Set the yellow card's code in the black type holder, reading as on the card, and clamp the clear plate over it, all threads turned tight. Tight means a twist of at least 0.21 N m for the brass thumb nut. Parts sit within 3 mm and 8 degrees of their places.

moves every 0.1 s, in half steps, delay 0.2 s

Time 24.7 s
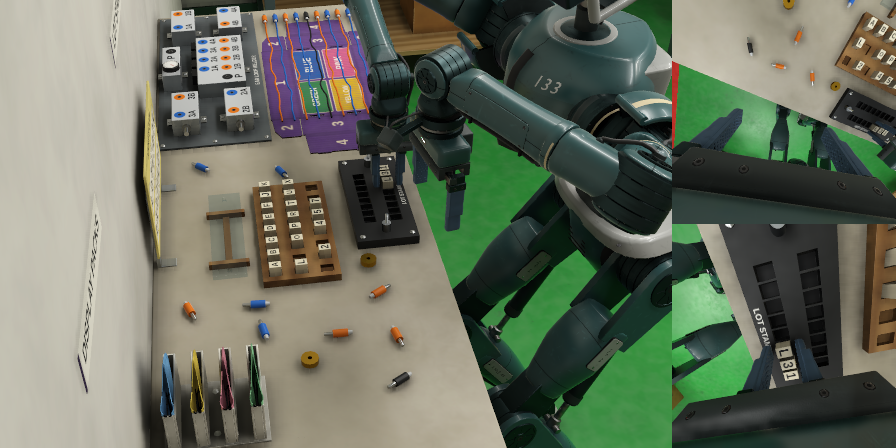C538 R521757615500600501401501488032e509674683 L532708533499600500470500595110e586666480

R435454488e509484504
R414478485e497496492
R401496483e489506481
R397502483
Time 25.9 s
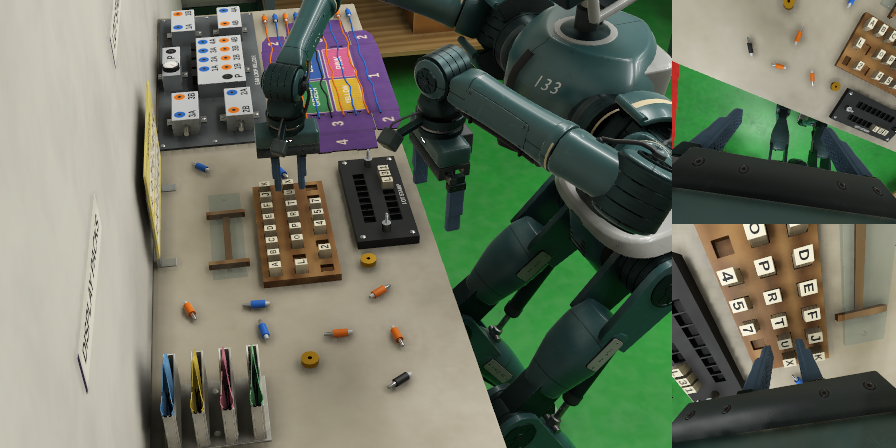C538 R476757606501600501401501488032e503680672 L532708533499600500470500595110e586666480

R502512501
Re501494498
hold
hold
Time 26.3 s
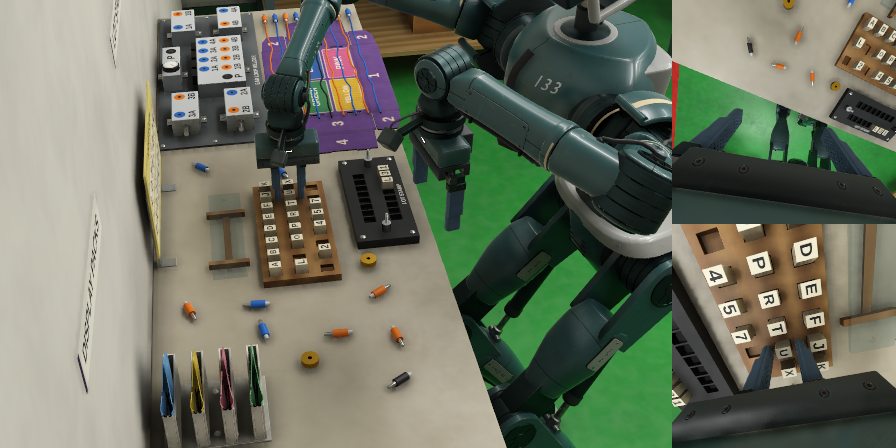C538 R476760606500600501401500488032e503681672 L532708533499600500470500595110e586666480

hold
R500500500500500500468
hold
hold
hold
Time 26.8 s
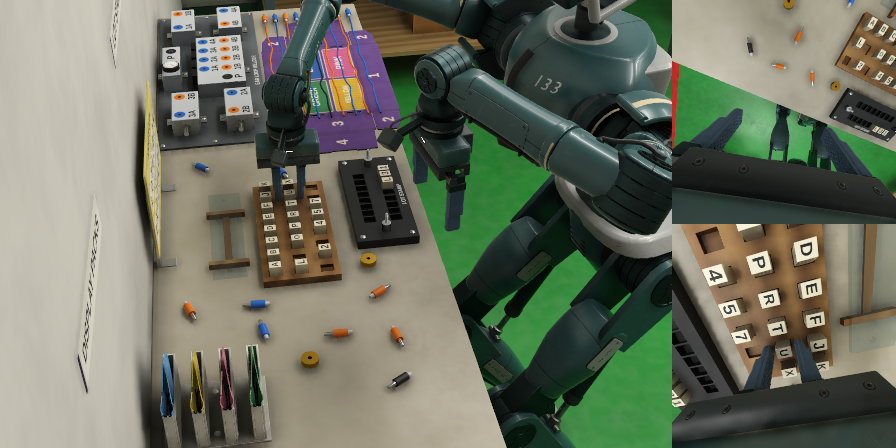C538 R476760606500600501401500488021e503681672 L532708533499600500470500595110e586666480

hold
hold
R500496500
R500480500
R503460499
